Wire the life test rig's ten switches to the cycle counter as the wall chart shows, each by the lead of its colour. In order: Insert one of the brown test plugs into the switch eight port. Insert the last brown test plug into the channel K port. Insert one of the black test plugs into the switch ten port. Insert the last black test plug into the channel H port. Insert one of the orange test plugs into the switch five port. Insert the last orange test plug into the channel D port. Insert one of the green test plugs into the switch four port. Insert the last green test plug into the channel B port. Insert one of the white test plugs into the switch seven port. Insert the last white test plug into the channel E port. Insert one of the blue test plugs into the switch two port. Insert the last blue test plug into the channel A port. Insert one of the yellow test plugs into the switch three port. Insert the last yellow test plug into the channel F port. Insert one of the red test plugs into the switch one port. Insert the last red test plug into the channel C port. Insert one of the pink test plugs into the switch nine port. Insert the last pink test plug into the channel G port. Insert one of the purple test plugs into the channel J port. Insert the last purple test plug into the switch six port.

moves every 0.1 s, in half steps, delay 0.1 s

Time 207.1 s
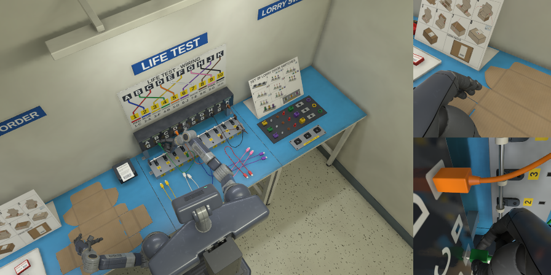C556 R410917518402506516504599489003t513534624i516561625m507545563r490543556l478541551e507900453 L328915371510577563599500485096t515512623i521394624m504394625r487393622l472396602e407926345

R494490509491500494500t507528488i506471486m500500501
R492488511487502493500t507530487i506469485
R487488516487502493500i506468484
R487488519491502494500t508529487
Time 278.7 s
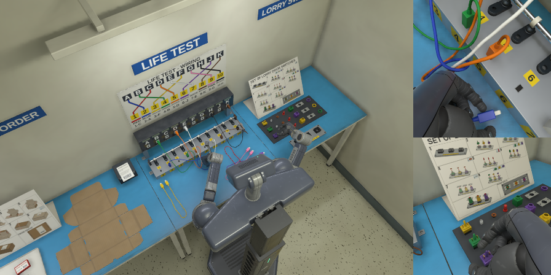C556 R597916533439576521532500595012t515528624i515566625m507543574r490540566l479539560e594926443 L487955515529570565587452513012t515472624i515434625m507457574r490460566l479460559e482920409

L504502499499496530500t501500500
L504502499497496531500
L504502499497496531500
L504502499497494531500t499500500
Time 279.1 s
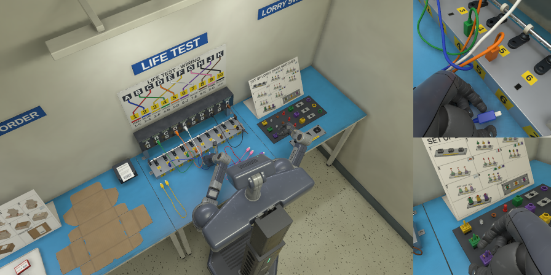C556 R597916533439576521532500595012t515528624i515566625m507543574r490540566l479539560e594926443 L487955515510576565595474516011t516472624i515435625m507457574r490460566l479460559e485919412

L504502499499496530500
L504504499500496525500r499500501
L503504497499498516500
L500500497t498501500
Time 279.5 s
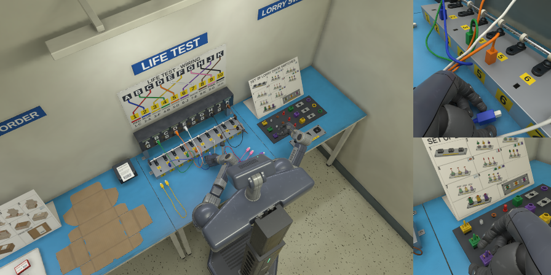C556 R597916533439576521532500595012t515528624i515566625m507543574r490540566l479539560e594926443 L487956515492576564598494519011t516472624i515434625m507457574r490460566l479460559e488916416

L497500497500500500500
L499500496r500499500
Lt498499500i500501500
Lt499495500i500504500r501500500
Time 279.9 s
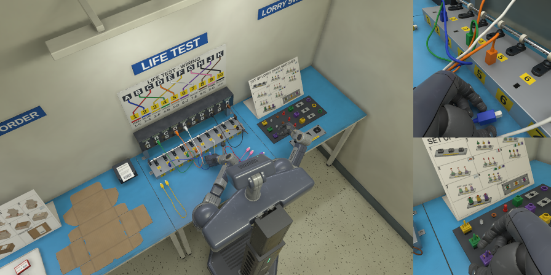C556 R597916533439576521532500595012t515528624i515566625m507543574r490540566l479539560e594926443 L487956515491577564598495519012t516472624i515434625m507457574r489460566l479460559e488916416

hold
Lt499496500i500505500
Lt499496500i500505500
Lt499496500i501505500
